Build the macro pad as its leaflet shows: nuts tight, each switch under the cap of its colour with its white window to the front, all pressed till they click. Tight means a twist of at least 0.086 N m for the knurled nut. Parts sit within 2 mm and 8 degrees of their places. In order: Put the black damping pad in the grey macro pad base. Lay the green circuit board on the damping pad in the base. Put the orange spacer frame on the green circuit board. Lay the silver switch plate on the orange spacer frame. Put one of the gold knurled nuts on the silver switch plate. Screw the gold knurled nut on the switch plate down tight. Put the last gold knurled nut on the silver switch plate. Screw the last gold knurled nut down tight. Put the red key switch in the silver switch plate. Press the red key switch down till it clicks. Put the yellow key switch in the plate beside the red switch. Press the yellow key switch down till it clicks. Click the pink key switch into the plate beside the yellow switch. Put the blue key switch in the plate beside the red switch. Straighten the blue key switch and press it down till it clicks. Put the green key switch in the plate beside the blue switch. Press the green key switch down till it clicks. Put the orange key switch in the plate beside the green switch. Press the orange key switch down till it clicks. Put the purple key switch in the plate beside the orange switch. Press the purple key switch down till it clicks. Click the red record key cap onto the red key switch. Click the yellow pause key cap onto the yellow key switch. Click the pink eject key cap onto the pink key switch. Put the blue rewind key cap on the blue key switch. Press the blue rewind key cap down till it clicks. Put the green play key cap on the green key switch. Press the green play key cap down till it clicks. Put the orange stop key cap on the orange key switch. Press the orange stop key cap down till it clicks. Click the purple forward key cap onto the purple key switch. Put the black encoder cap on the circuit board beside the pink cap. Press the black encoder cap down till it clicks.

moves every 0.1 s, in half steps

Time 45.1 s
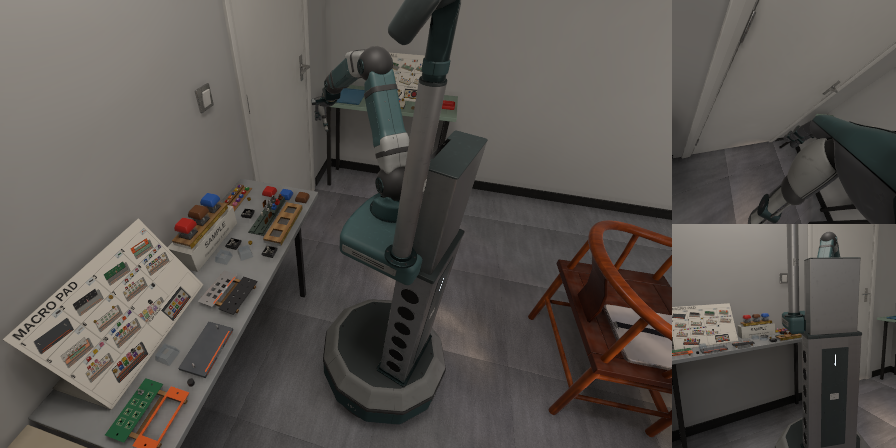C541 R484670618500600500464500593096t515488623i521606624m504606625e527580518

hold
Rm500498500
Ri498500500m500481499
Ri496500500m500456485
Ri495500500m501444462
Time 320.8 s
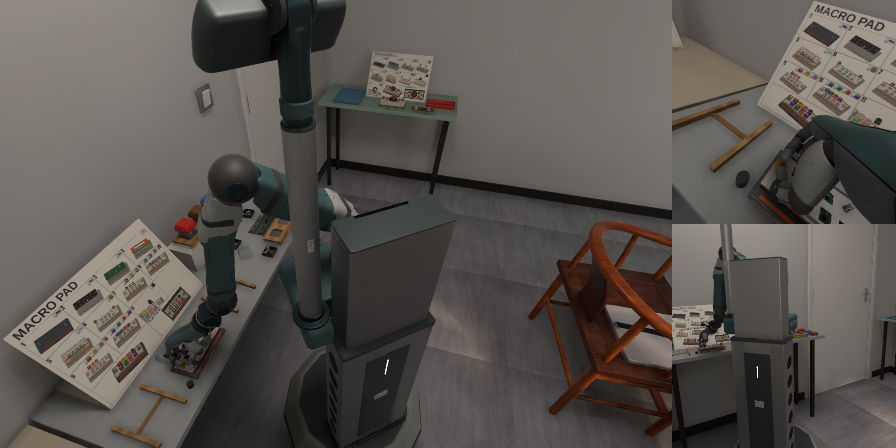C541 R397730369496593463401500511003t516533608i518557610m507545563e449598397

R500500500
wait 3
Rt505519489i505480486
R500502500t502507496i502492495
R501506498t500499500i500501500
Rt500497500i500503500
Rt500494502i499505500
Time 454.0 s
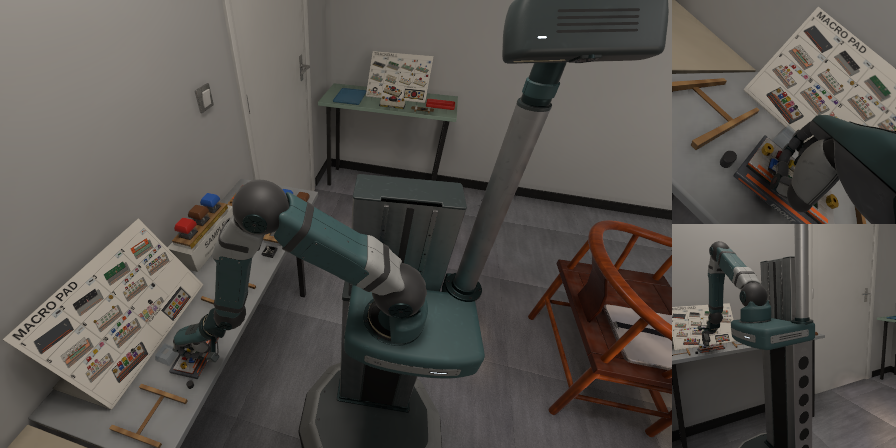C541 R400730375487599492402489519000t518538605i520552608m507544567e466599376

hold
Rt500501500i500499500
Rt501500500i500500501m500500501
Rt500498500i500502501
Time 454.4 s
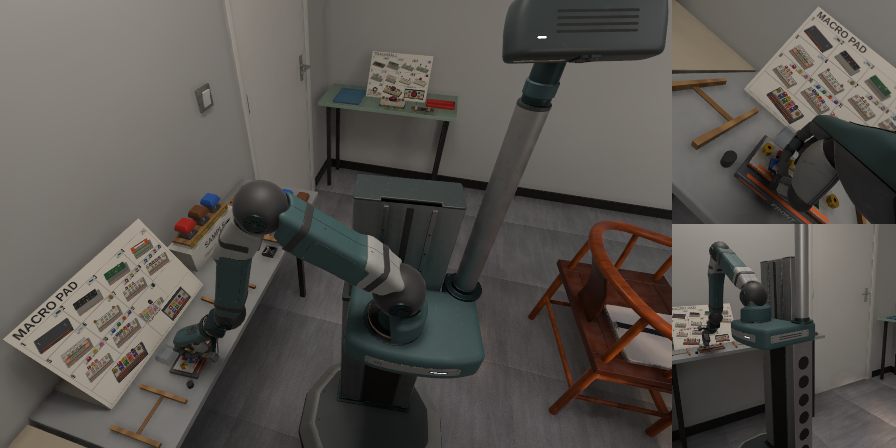C541 R400730375487599492402489519000t518538606i519552608m507544567e466599376

Rt500495500i500505500
Rt499493501i499510500m500500502
Rt500496501m500500504
Rm500500505
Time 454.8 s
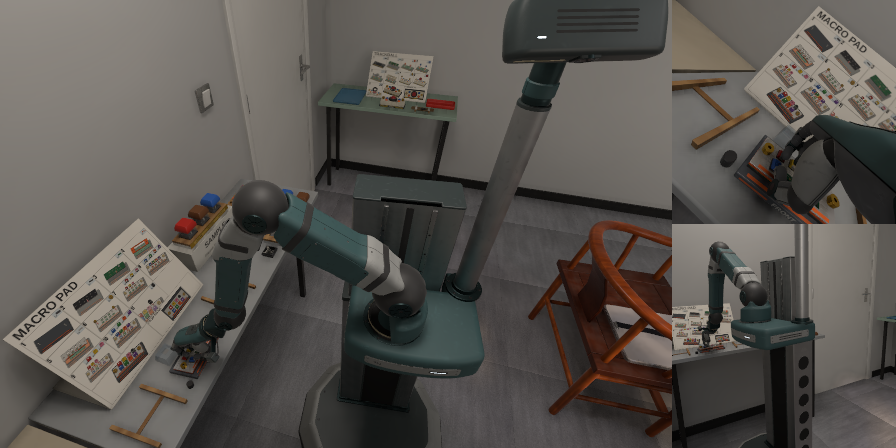C541 R400730375487599492402489519005t518532606i519561608m507544570e466599376

Rm500500504
R507496498500500497500m500500503
R519492495499500492500
R524494494498500490500
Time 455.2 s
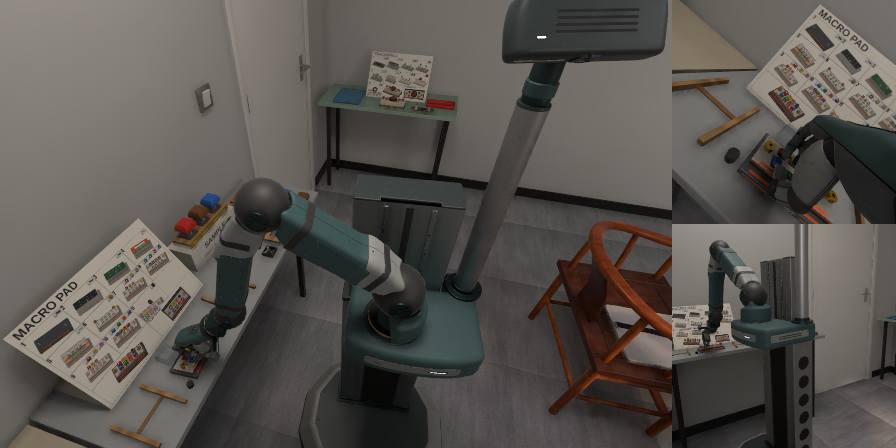C541 R403729375491599491402493519005t518532606i518562608m507544574e467597376

R517502496
R507510498500500497500
R501514498
R501512498i499500500
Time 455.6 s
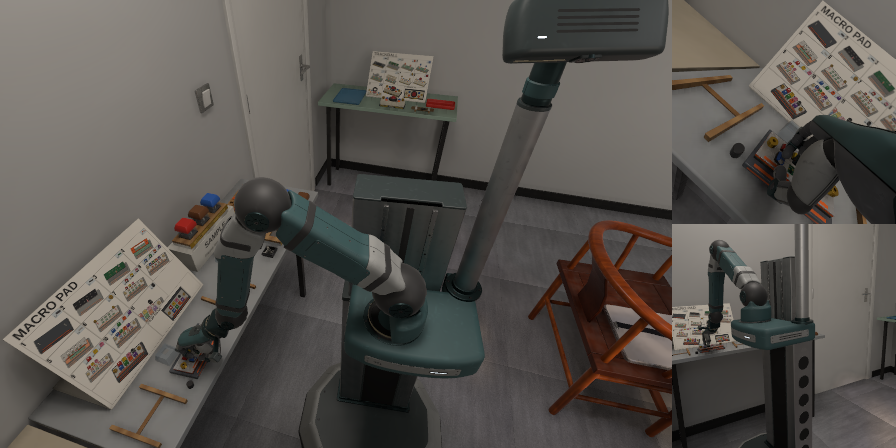C541 R404730374492599491402494519005t518532606i519561606m507544574e467597376

hold
Ri499501502
hold
Ri499501503
hold
Ri499502504
R503502500
R503492500
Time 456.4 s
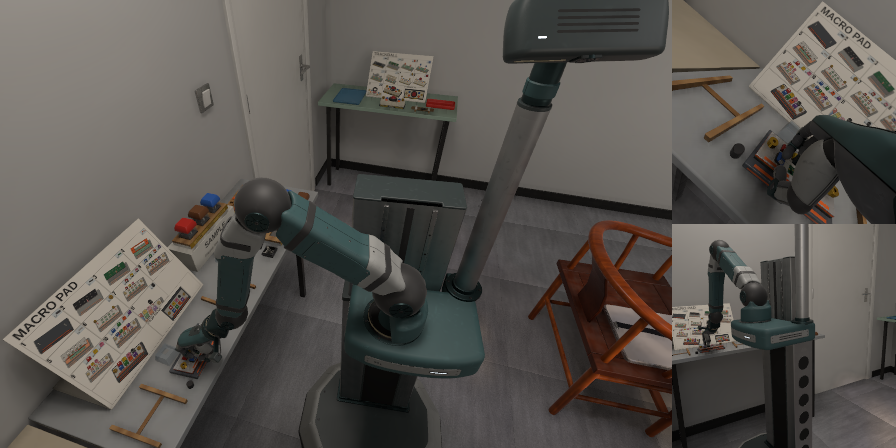C541 R404730374492599491402494519005t518532606i518561607m507544574e467597376

R497486503i499502503
R491482508500502503500
R487482513501502506500i500499499
R486488517502502507500i501499498
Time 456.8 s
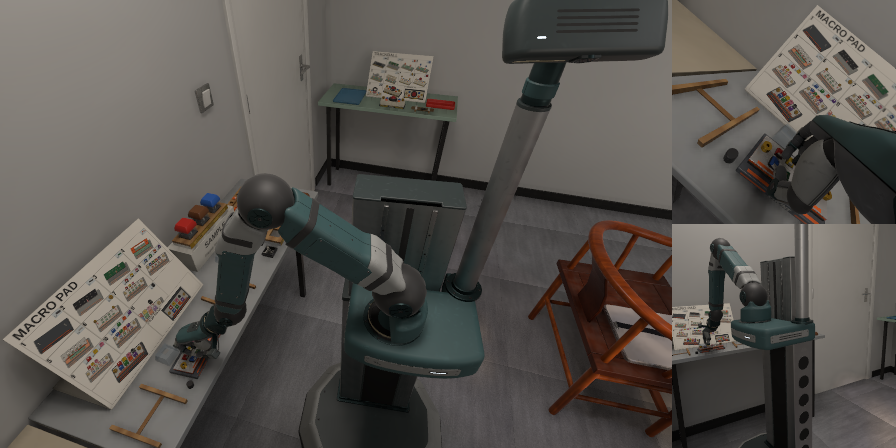C541 R403727376491599491402493520006t518532606i517563610m507544574e469595376

R487494515502502507500
hold
Ri500500499
hold
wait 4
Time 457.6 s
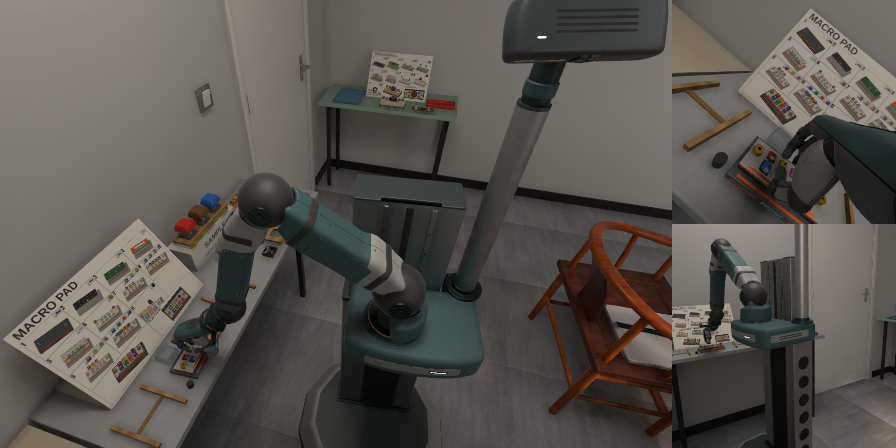C541 R401726378488599492403489520005t518532606i518562608m507544574e468595377

R499510489499500504500t500499500i500501500
R498520477496500507500
R500526482498500506500
R499522492
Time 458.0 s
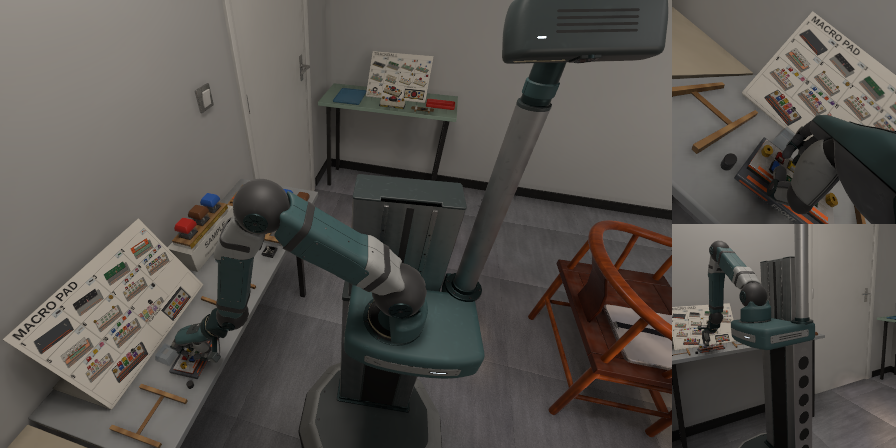C541 R401729375484598490403486520006t518532606i518563608m507544574e466598376

R501514498
hold
hold
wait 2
Rt500505500i500495500
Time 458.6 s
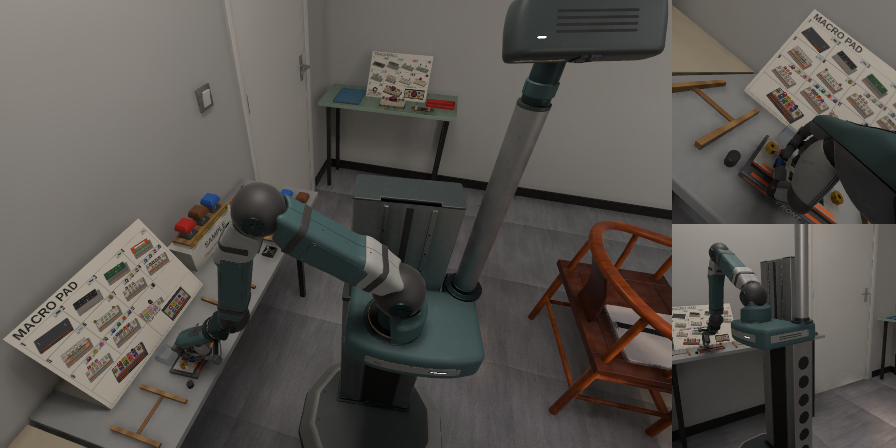C541 R401731375484598490403486520007t518532606i518563608m507544574e465600376

hold
Ri500495500
R498500499i501495500
Rt500499499i500498499
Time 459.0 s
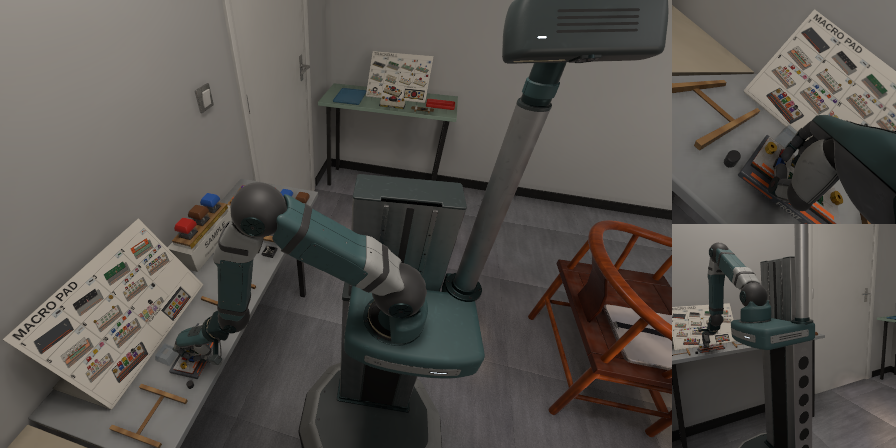C541 R401731375484598490403486520001t518535607i518559608m507544574e465600376

Rm500500498
R500502500t500502498i500497498m500500497
R500500503i500498499m500500497
R502500504m500500497
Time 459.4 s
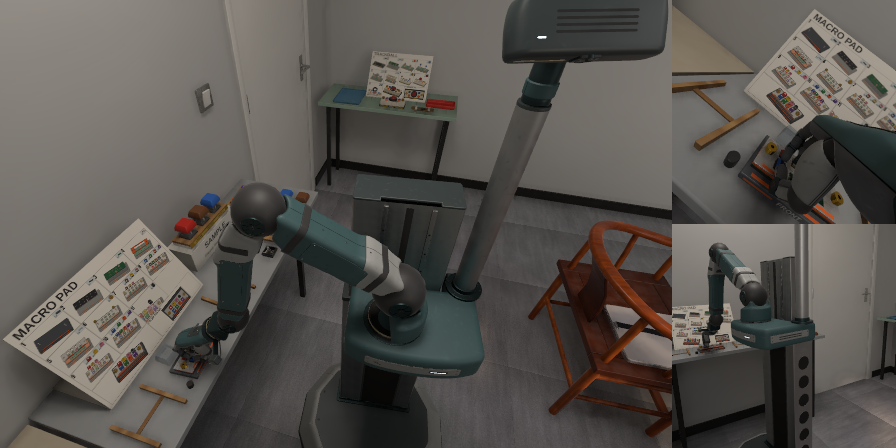C541 R401731375484598490403486520001t517534606i518558608m507544571e465600376

R502500504m500500497
R500502503
hold
hold
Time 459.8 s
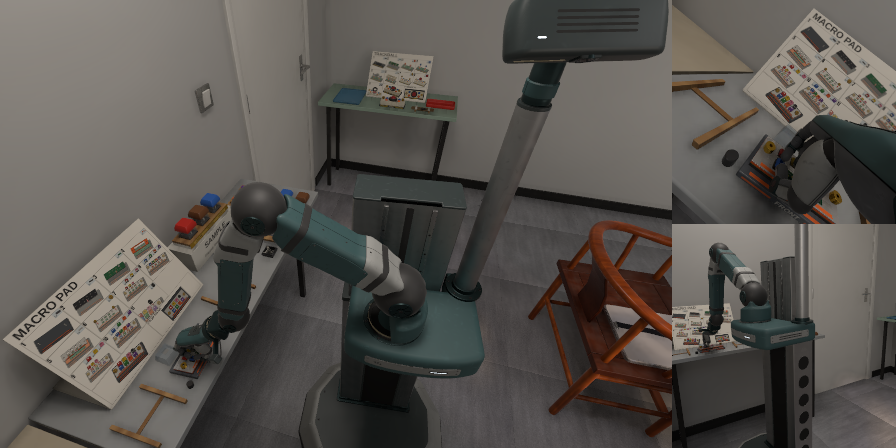C541 R401731375484598491403486520001t518535605i518558608m507544568e465600376

hold
R500502500
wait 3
Rt500501500
Rt500500501i500499500
Rt500498500i500502500
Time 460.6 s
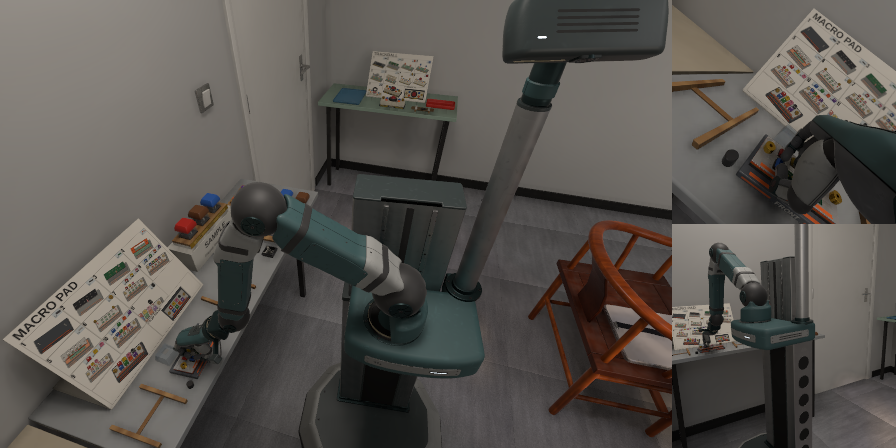C541 R401731375484598491403486520001t518535606i518558608m507544568e465600376

Rt500496501i500504500
Rt500497500
Ri499503500m500500502
R500500500m500500503
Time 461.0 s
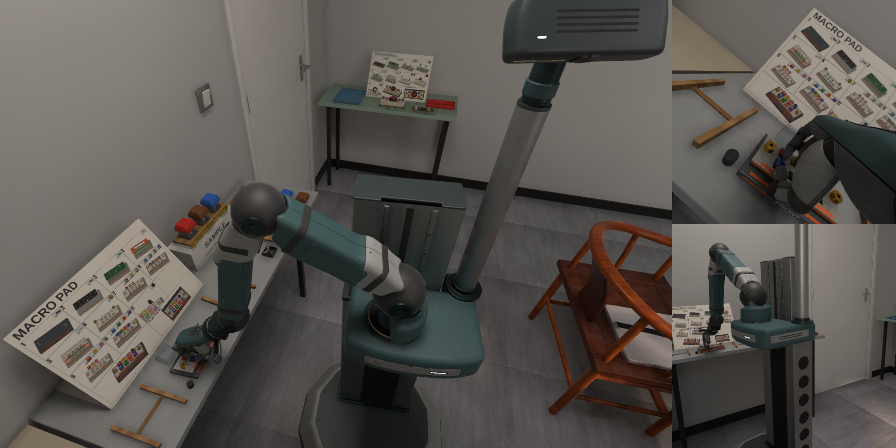C541 R401731375484598491403486520006t517532606i518562608m507544569e465600376

Rm500500504
R500496500
R500488500i500501500
R502482501m499500501
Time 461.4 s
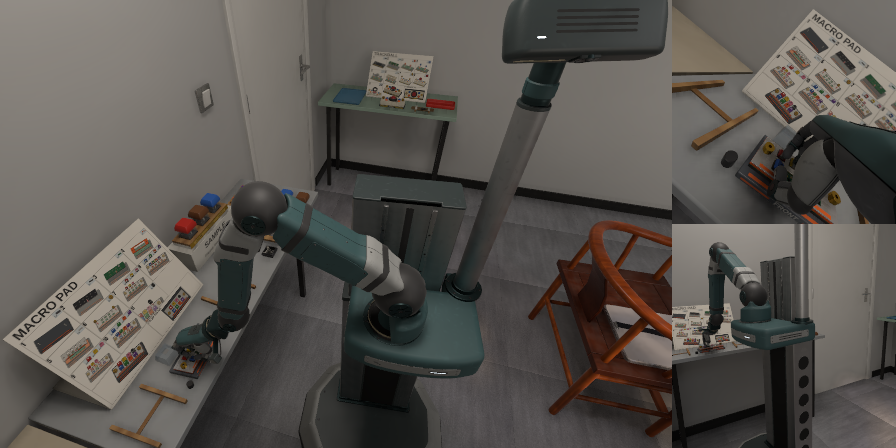C541 R401730375484598491403486520006t517532606i518563608m507544572e465599376

R501480506500502500500m499500502
R502486507
R502492504m500500501
hold
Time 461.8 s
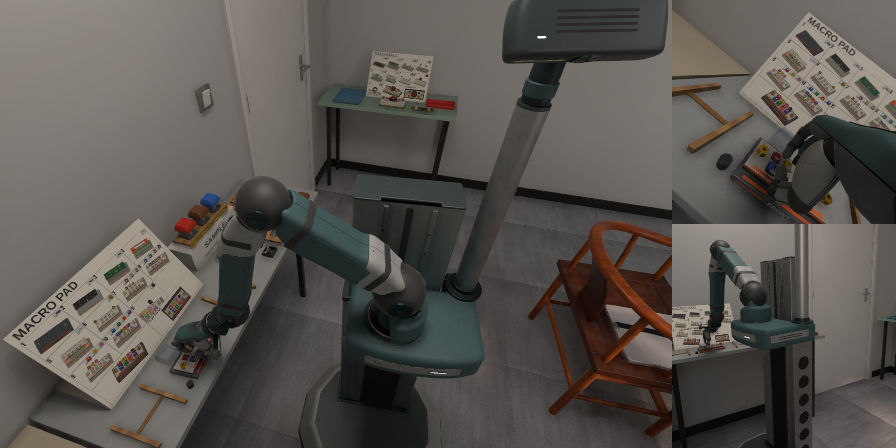C541 R401727376484598491403486521006t517532606i518563608m506543574e467597376

hold
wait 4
R498500499499500494500
R497500497501500490500
R497502497500498487500
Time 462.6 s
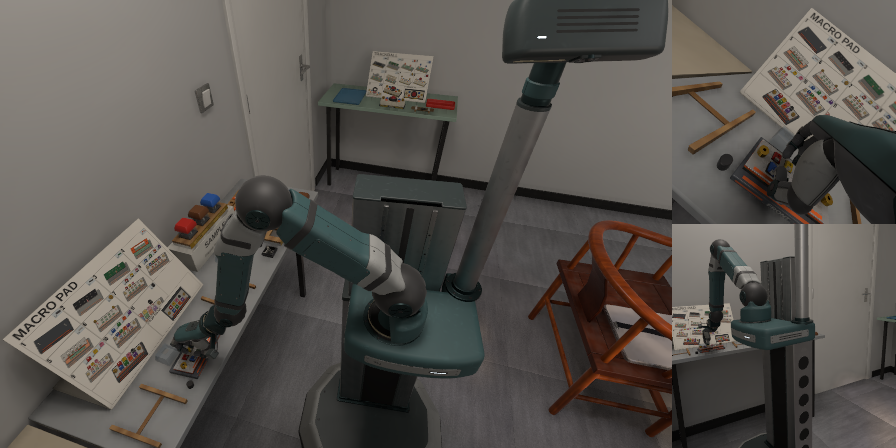C541 R401727376488599490403490521006t517532606i518563608m506543574e467596376

R500504497499498486500
R498510499501498490500
R498514499
R500512500500500497500
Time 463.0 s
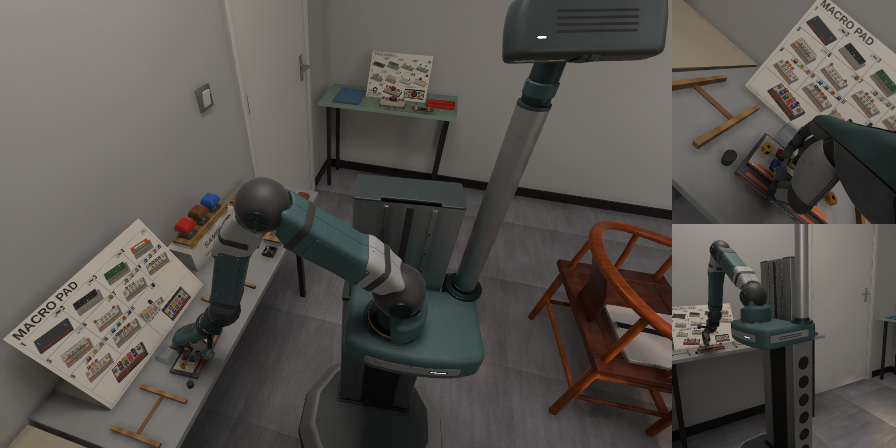C541 R401729376494599491402496520006t517532606i518563608m506543574e467597376

R500504500
hold
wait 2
Rt500504500i500495500
hold
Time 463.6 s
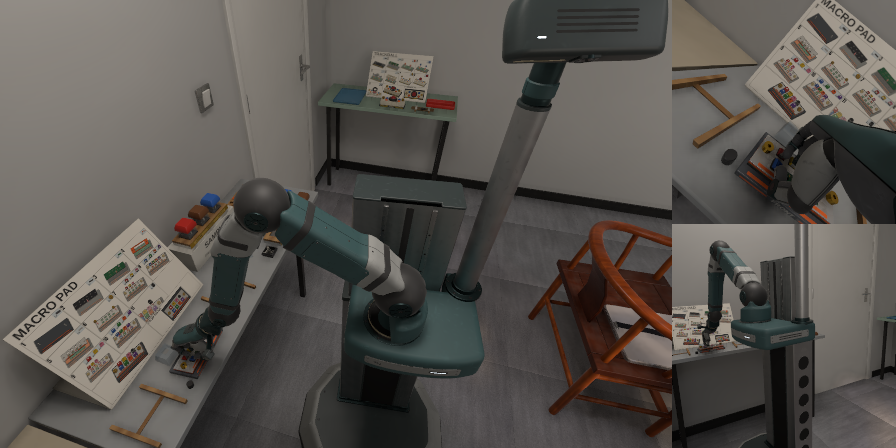C541 R401730376495599490402497520004t518533606i518561608m506543574e466598376

Rt500504501
Ri501495500
Ri501495500
Rt500497500i501495500
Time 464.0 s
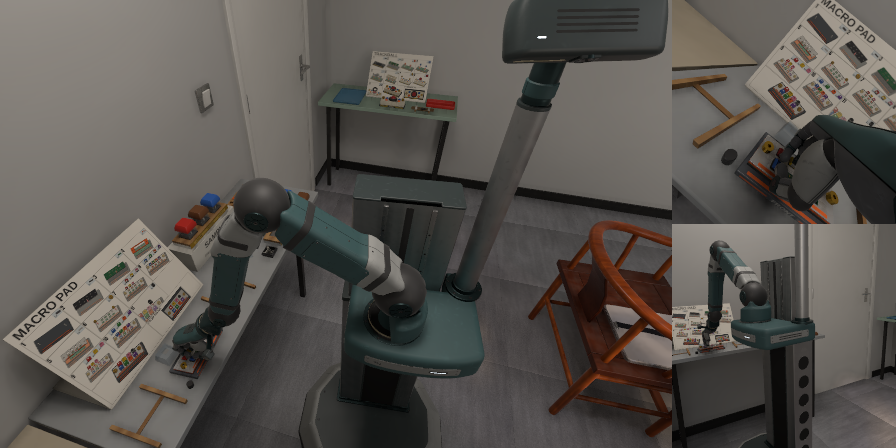C541 R401730376495599490402497520000t518536607i519555608m506543574e466598376

Ri500495500
Rt500501499i500498499
Rt500504500i500497500
hold
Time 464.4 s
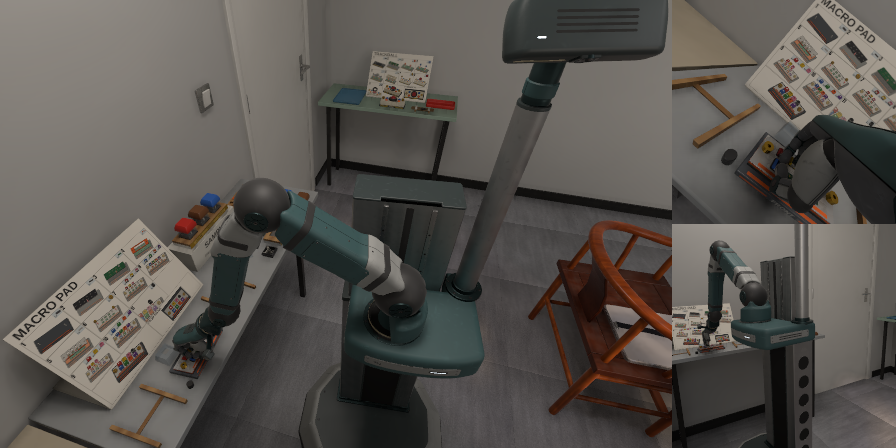C541 R401730376495599490402497520000t518536606i519552608m506543574e466598376

Rt500504500
Rt500500499i500499500
Rt501502499i501497498
Rt501503498i501496497m500500497
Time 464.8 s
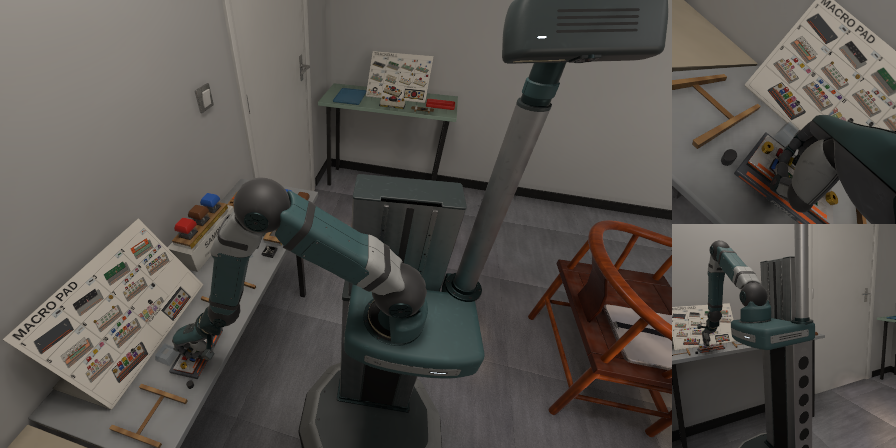C541 R401730376495599490402497520000t518537606i519552608m506543574e466598376

hold
Ri500495497m500500497
Rm500500497
Rm500500497
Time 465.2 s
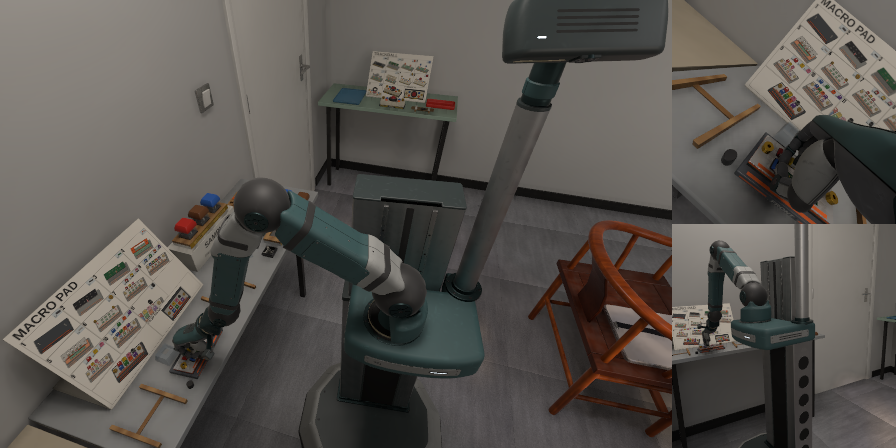C541 R401730376495599490402497520000t518537606i519552608m506544570e466598376

Rm500500497
hold
Rm500500497
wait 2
R500500500m500501498
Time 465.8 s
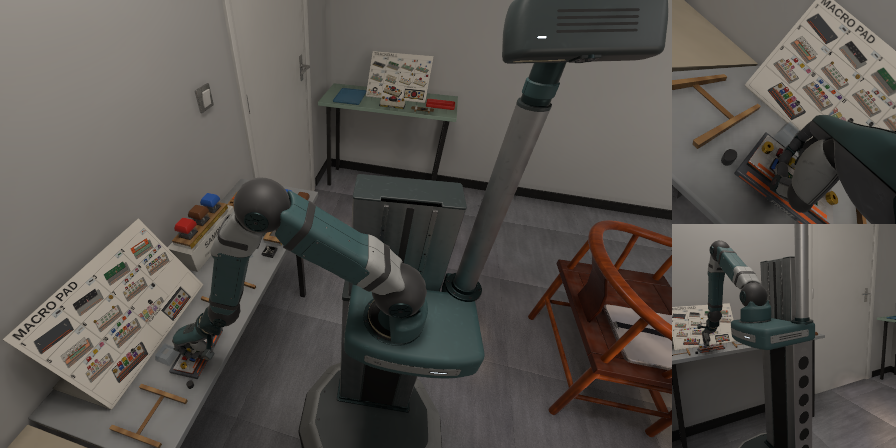C541 R401730376495599490402497520000t518537606i519552608m506544565e467598376

R498498499
R497496500
R497496500
hold
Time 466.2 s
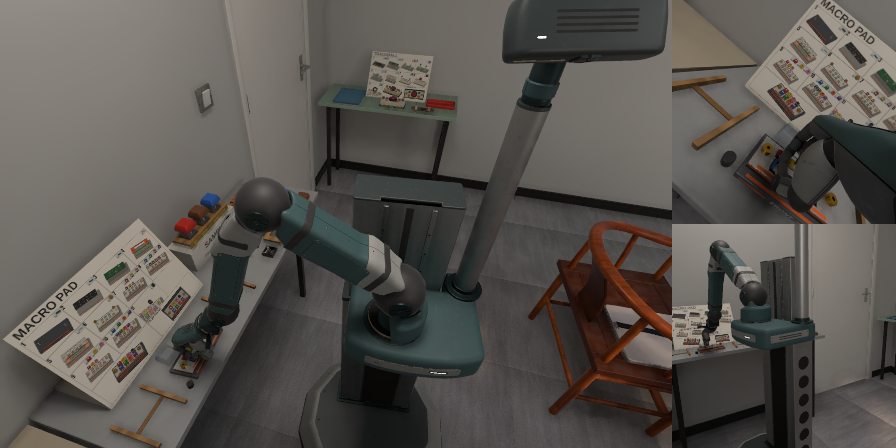C541 R400729376495599490402497520000t518537607i519551608m506545564e467597376

hold
hold
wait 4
R497500497
R495500496
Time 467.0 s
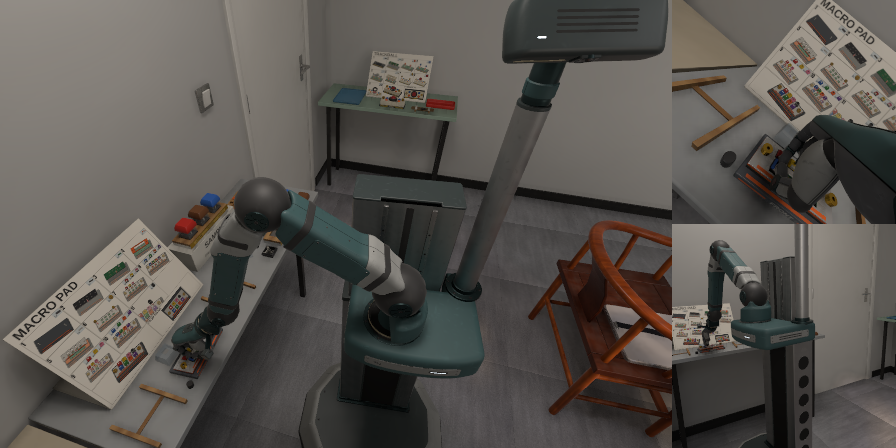C541 R400729376495599490402497520000t518537607i519551608m506545564e467597376

R494500495500498500500
R494500495
R494500495
R495500496t500504498
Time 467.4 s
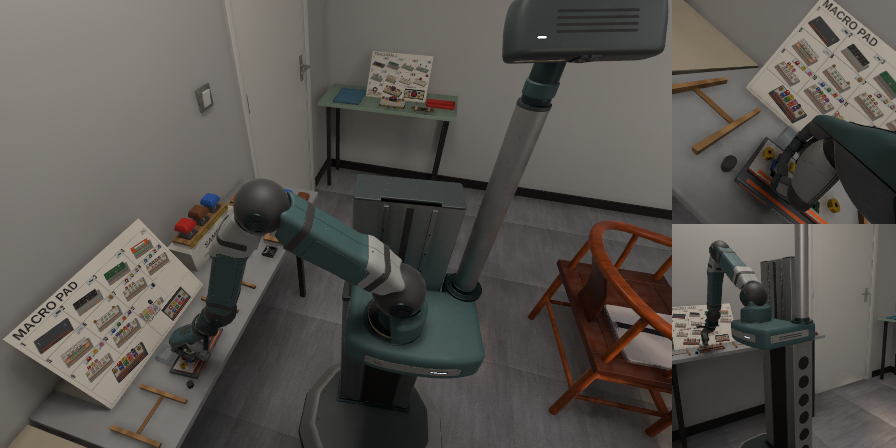C541 R399729375495599490402497519000t518538606i519549607m506544564e466598376

R497498497i500498499
hold
hold
hold
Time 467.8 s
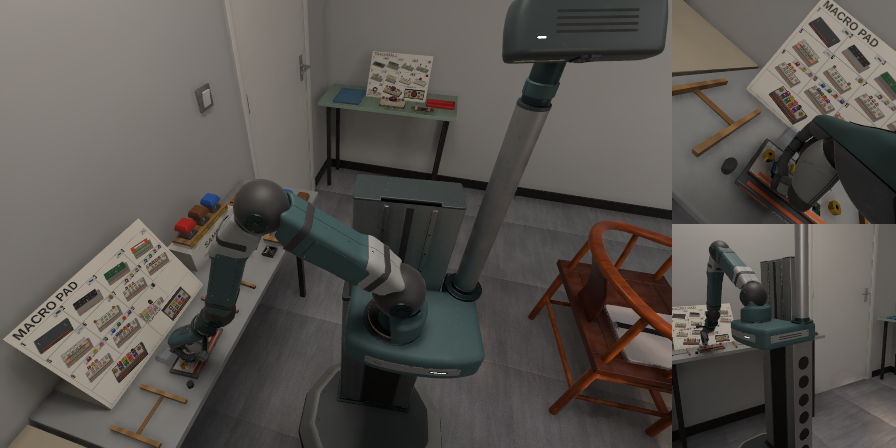C541 R399729374495599490402497519000t518538606i519550607m506544564e466598375

hold
Rt500502500i500499500m500500501
Rm500500502
Rm500500503
Rt500502499
Rm500500502
Ri500499499
Rt500499499i500503499m500500502
Rt500495501i499508500m500501503
Rt500493500i499511500m500501504
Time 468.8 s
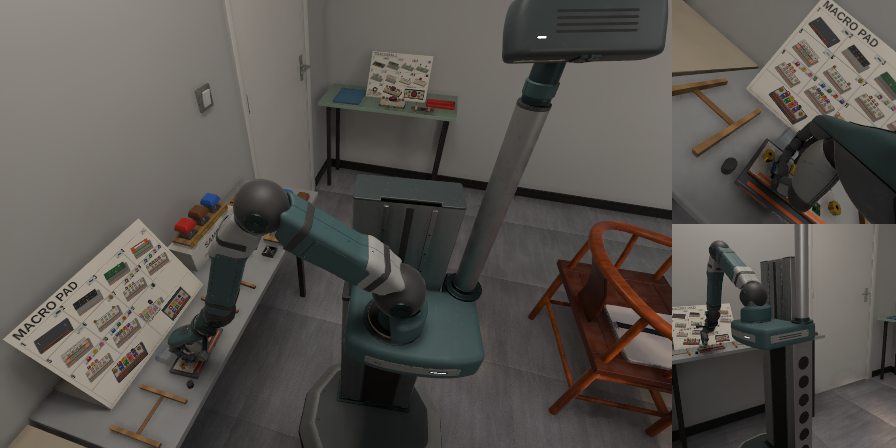C541 R399729374495599490402497519000t518537606i519553607m507544569e466598375

Rt500494501i499510501m500500502
Rt500496500m500500502
Rm500500502
Rm500499503
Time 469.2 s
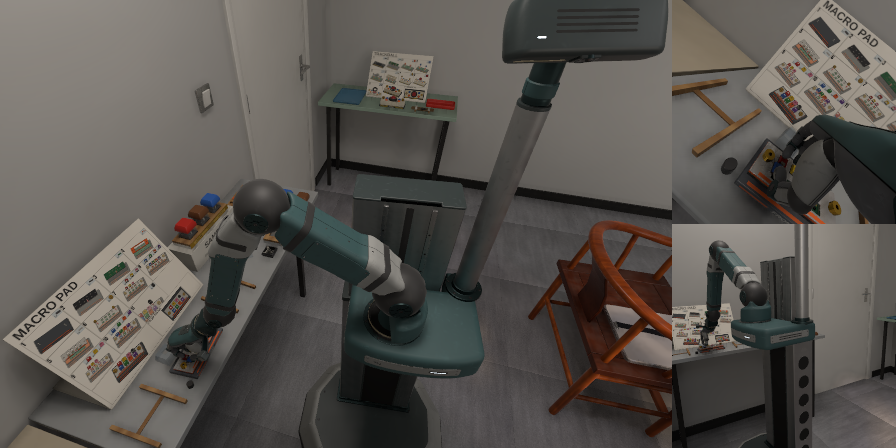C541 R399729374495599490402497519007t517531606i518563608m507545573e466598375

hold
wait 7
R503500500502498504500
R504500501504496508500
R504502501
